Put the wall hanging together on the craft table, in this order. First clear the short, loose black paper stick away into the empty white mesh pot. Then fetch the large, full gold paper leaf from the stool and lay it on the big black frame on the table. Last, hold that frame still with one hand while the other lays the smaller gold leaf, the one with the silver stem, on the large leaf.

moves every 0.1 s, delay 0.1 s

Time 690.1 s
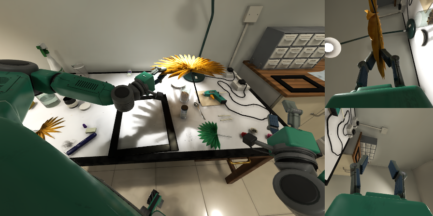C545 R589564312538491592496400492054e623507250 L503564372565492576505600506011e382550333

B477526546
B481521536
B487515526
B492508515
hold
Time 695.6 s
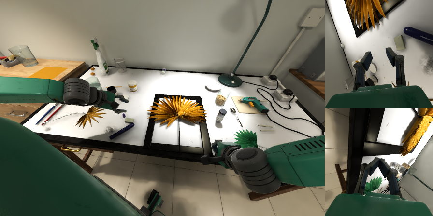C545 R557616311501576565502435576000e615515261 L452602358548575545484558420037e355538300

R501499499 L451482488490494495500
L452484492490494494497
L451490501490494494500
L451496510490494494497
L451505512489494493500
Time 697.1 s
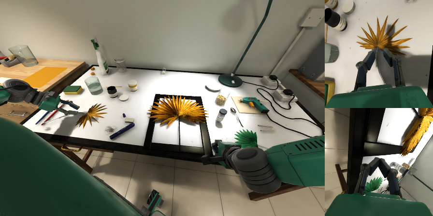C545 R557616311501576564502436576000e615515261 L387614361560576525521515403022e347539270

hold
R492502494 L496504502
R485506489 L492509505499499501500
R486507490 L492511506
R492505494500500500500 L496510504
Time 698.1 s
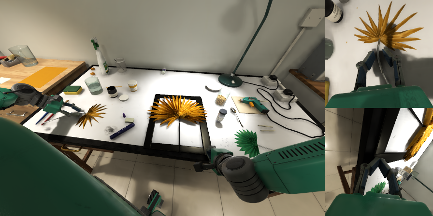C545 R552622308501577564502436577000e612521265 L384622365559577525521515403022e348542275

hold
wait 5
L500497498
hold
hold
hold
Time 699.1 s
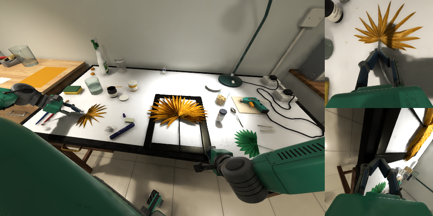C545 R552622308502576564502436576000e612522265 L384622365559577524521514403006e348542275

R500501499 L501488499
L502476499
L505464498e498489493
Re498500502 L510456499500499500500e499487492
Re497502502 L517452499e499488492
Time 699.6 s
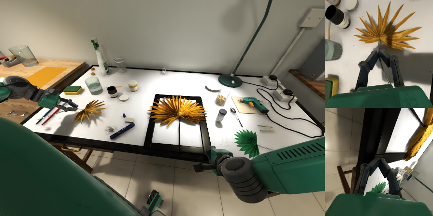C545 R552622308502576564502436576000e612522265 L386608365558577525522514404006e347538271

L523452499500499500500e500489495
L530457500500498500500e500491498
L538463500e501491504
L545472500500499499500e501491508
L550482499500498499500
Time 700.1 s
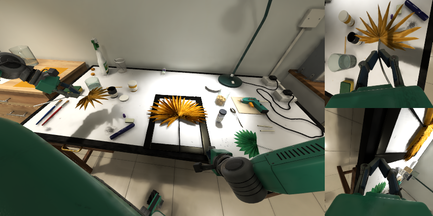C545 R552622308502576565502435576000e612522266 L401588365557577526524514404006e347532269

L552489500
L553495499500499499500
L554498499500498499500
L553499499500498500500e507498532
L553499499
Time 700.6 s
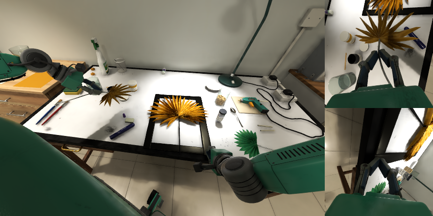C545 R551622308502576565502435576000e612522265 L430585365557577528528514405006e349531280

L553500499500498500500
L554499499
L554499499501498499500
L553499499
L553499499500498500500
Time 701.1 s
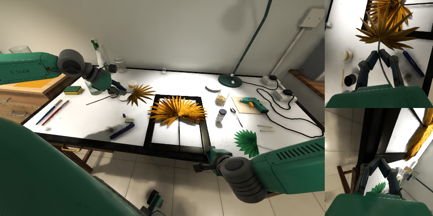C545 R551622308502576564502436576000e611522265 L459586365556577530530514406006e356535302

L553499499500498500500
L553500499
L553503499500498499500e538520541
L552507499e541521538
L549515498500498500500
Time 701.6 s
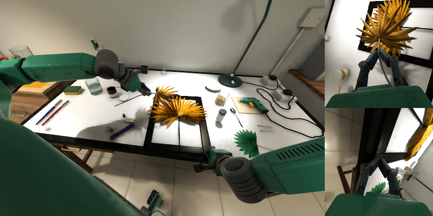C545 R551622308502576564502436576000e611522265 L488588366556577531533514407006e374544327

L546520499501498500500
L539524499501498500500
L530525499
L520521498500499500500
L512514499
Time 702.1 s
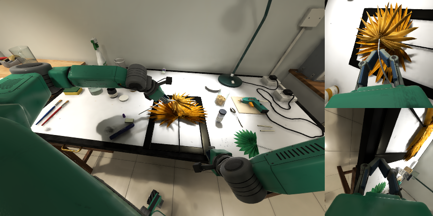C545 R551622307501576564502436576000e611522265 L510601366554577533536514408006e396556342

L505506499
hold
hold
hold
L501510498
L502521497
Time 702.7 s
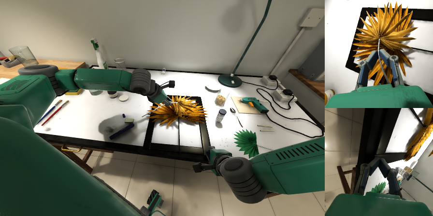C545 R551622308501576564502435576000e611522265 L511603366554577533536514408006e398557342

L503523497e502515498
L502519498
L501515498
L500510499500500500515
L500505498500500500500
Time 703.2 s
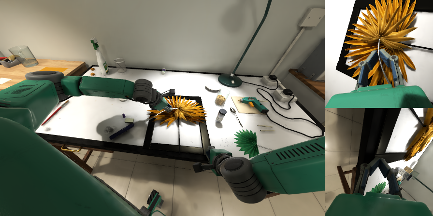C545 R551622308502576564502436576000e611522265 L512614365554577533536514408005e399562341

L500501499
hold
L500498499
hold
hold
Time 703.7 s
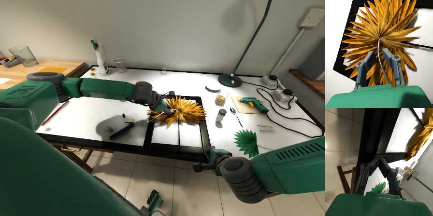C545 R551622308502576564502435576000e611522265 L512616365554577533536514408021e399563341

hold
L499488499
R500499499499500500510 L497476498500500500508
R500489498499500500507 L490466496
R501475498500500500510 L482461496500500500521
R502459498 L471462495
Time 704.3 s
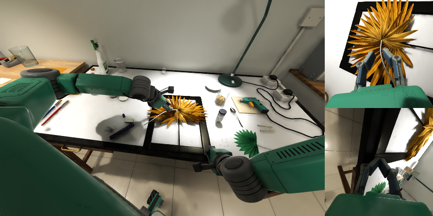C545 R551619307501577564502436577000e611517264 L508605364555577533536514408025e393555340

R505450497500500500538 L463468495500500500520
R515449496 L459473495
R526453493500500500540 L457475496500500500513
R534460491500500500540 L458474496
R537468490500500500540 L459475495500500500512
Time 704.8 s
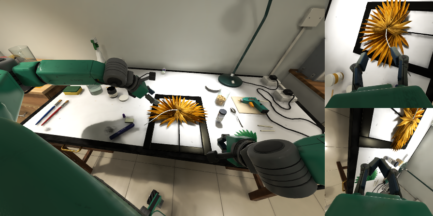C545 R557596306501577564502436577005e616497251 L490591362555577534537514408065e377546329

R530476492500500500540 L460476496
R520484494500500500536 L464478497500500501505
R510492497 L472484498
L482489499
R501499500 L491494499
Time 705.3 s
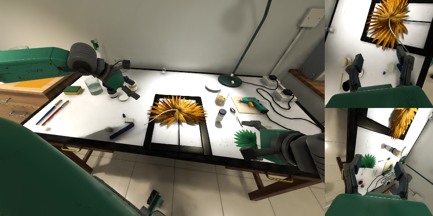C545 R571585303501577564502436577081e624487234 L469579361554577534537515408081e361538312

hold
hold
hold
hold
hold
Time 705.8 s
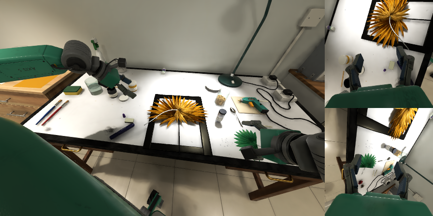C545 R571585303501577564502436577081e623487234 L467578361554577534537514408081e360537310

hold
hold
hold
hold
hold
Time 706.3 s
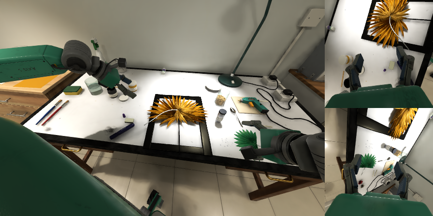C545 R571585303501577564502436577081e623487234 L467578361554577534537514408081e360537310

done
